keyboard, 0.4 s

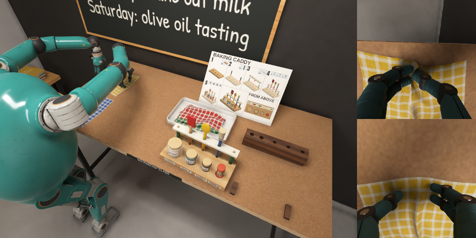R -342 809 1130, 0 100 0, -47 0 -89, 48, tips 0 -33 145, 12 32 147, -12 32 147. L -515 812 1225, 1 100 0, 47 -1 88, 0, tips 0 1 144, 12 -13 145, -12 -15 146. Base. Camera 828, 0 71 70, 100 0 0

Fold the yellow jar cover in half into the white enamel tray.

R> f1 w1
